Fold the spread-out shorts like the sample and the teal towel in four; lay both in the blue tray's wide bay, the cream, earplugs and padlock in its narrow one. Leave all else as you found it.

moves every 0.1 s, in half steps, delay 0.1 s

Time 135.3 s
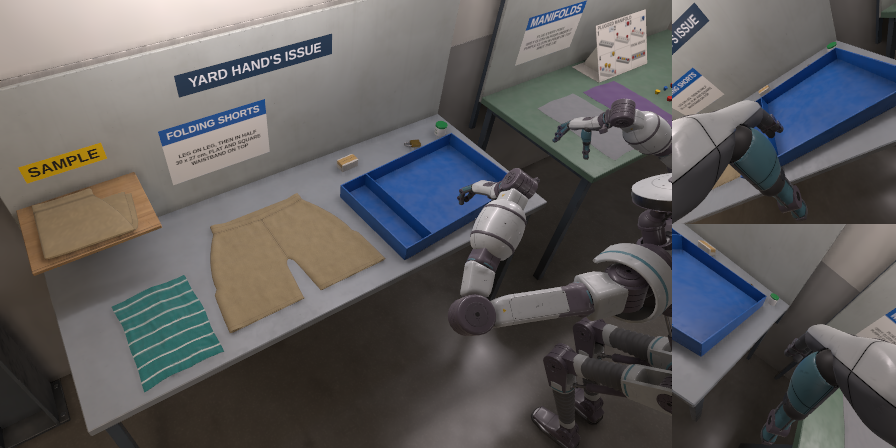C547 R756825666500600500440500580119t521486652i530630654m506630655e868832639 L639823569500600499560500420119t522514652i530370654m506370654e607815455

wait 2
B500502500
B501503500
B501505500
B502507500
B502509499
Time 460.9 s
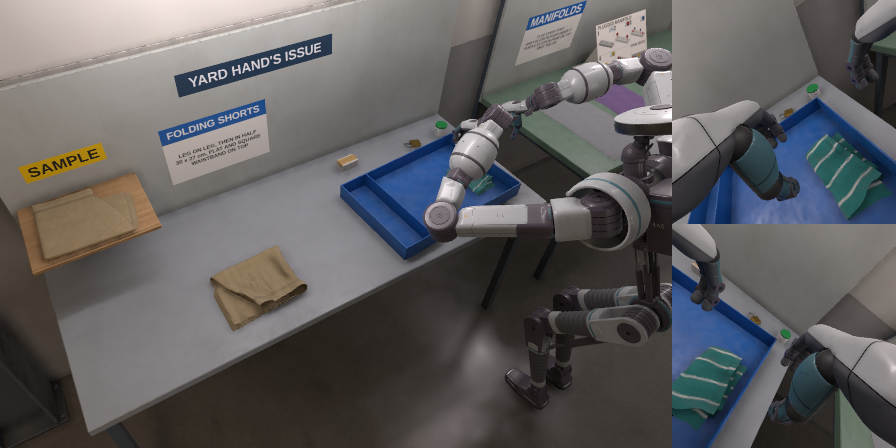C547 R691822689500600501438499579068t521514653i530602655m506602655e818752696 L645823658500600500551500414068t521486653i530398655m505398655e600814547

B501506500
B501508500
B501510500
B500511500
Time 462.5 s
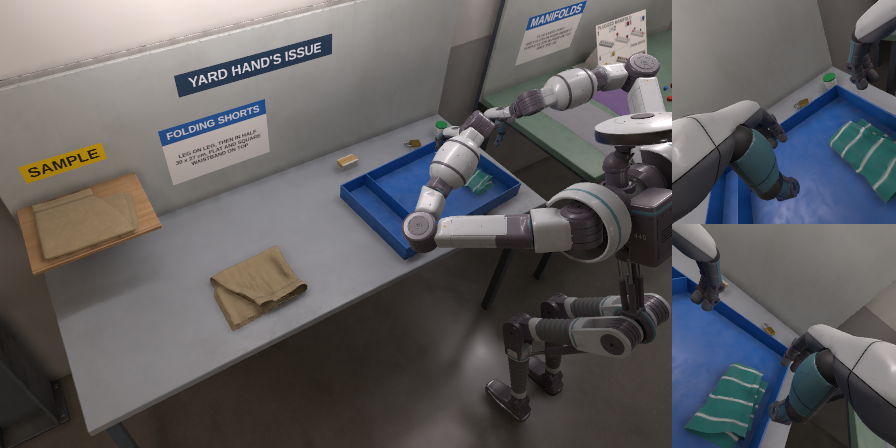C547 R670822677500600501438499579068t521514653i530602655m506602655e798752683 L625823646500600500551500414068t521486653i530398655m505398655e579814535

B502528500
B502530500
B502531500
B502532500
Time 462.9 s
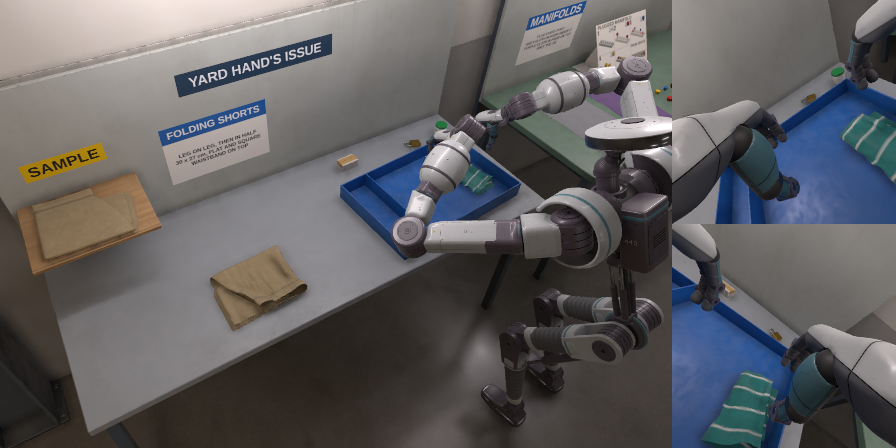C547 R660822672500600501438499579068t521514653i530602655m506602655e788752678 L615823640500600500551500414068t521486653i530398655m505398655e570814529

B502533500
B502534501
B502535500
B503536500
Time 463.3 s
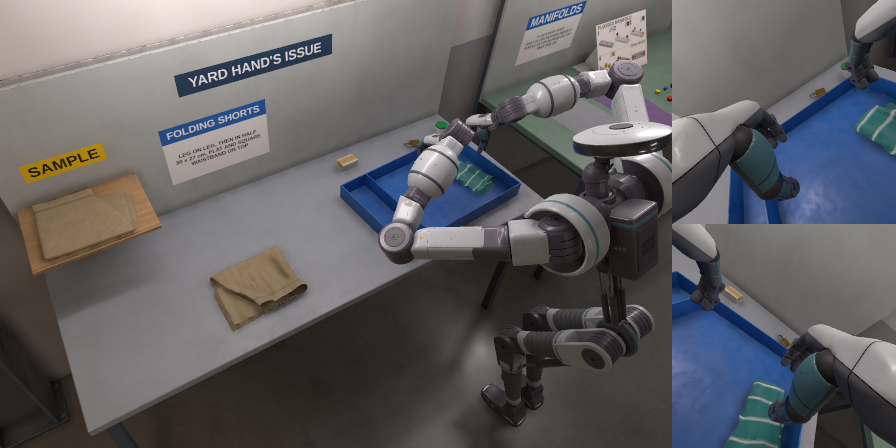C547 R649822665500600501438499579068t521514653i530602655m506602655e777752671 L604823633500600500551500414068t521486653i530398655m505398655e559814523

B503536500
B503537501
B502538501
B503540500
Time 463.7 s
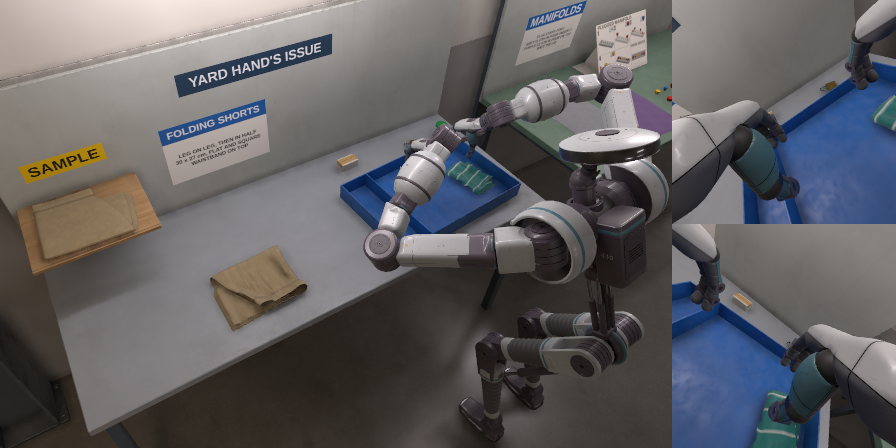C547 R636822657500600501438499579068t521514653i530602655m506602655e764752664 L591823626500600500551500414068t521486653i530398655m505398655e546814515

B503540500
B503541500
B502541500
B503542500
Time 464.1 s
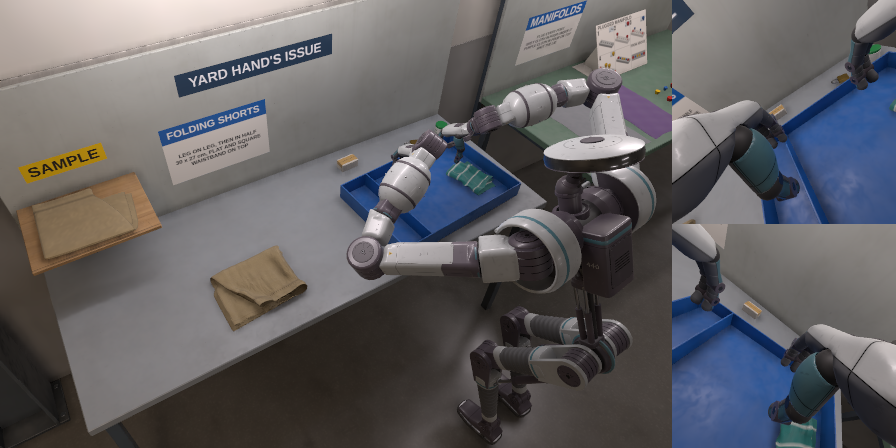C547 R622822649500600501438499579068t521514653i530602655m506602655e750752655 L577823617500600500552500414068t521486653i530398655m505398655e532814507

B503542500
B503543501
B503544501
B503544500
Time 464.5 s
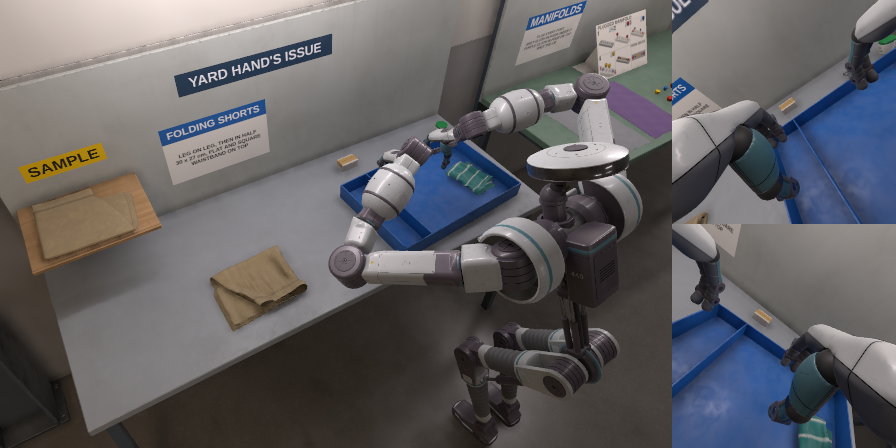C547 R608822640500600501438499579068t521514653i530602655m506602655e736752647 L563823609500600500552500414068t521486653i530398655m505398655e518814498

B503544500
B503544500
B503545501
B503545500
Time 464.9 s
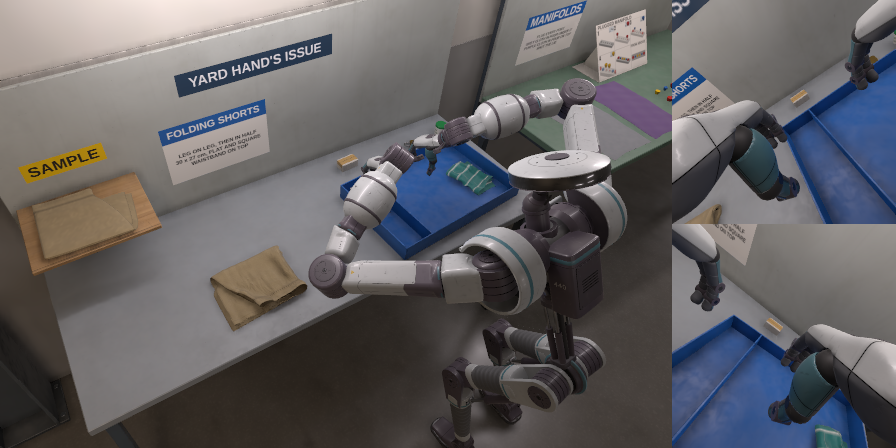C547 R593822631500600501438499579068t521514653i530602655m506602655e720752638 L548823599500600500552500414068t521486653i530398655m505398655e503814488

B503545500
B503545500
B503545500
B503546500
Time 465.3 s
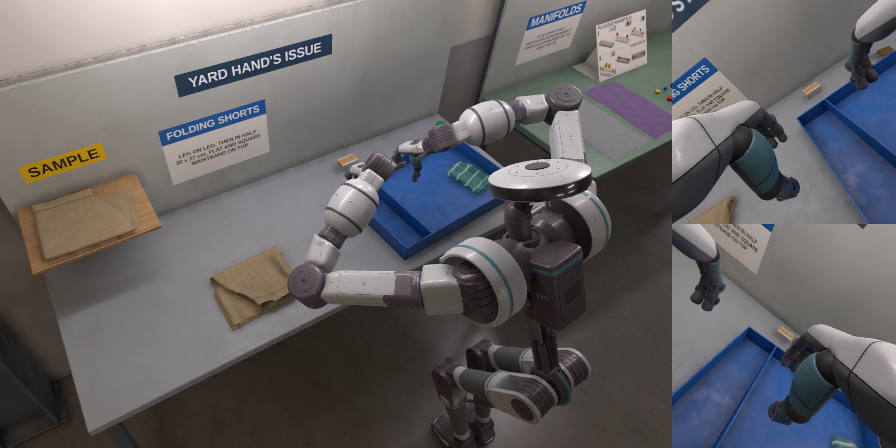C547 R577822622500600501438499579068t521514653i530602655m506602655e705752628 L532823590500600500552500414068t521486653i530398655m505398655e487814479

B503546500
B503545501
B503545501
B503545501
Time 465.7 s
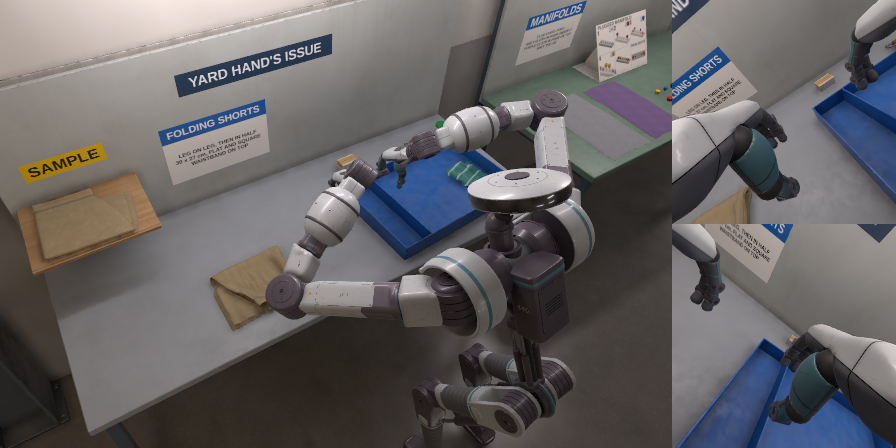C547 R562822612500600501438499578068t521514653i530602655m506602655e689752619 L516823580500600500552500414068t521486653i530398655m505398655e472814470

B503545500
B503544500
B503544500
B503543500
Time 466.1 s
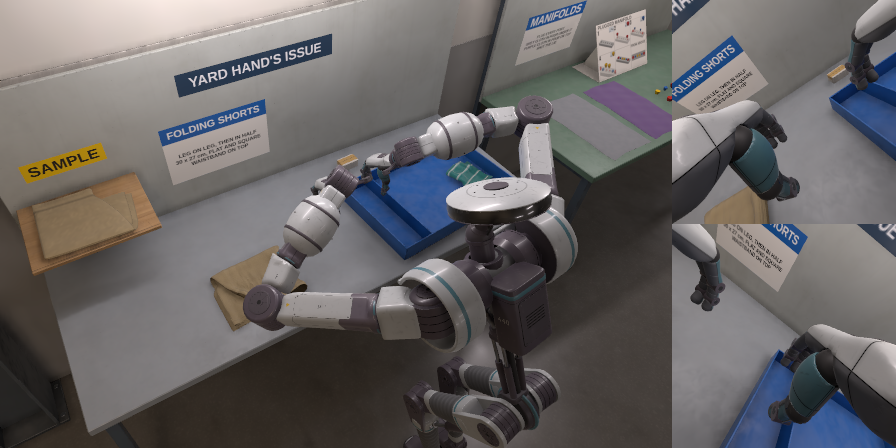C547 R546822603500600501438499578068t521514653i530602655m506602655e674752610 L501823571500600500552500414068t521486653i530398655m505398655e457814460

B503543500
B503543500
B503543501
B503542501
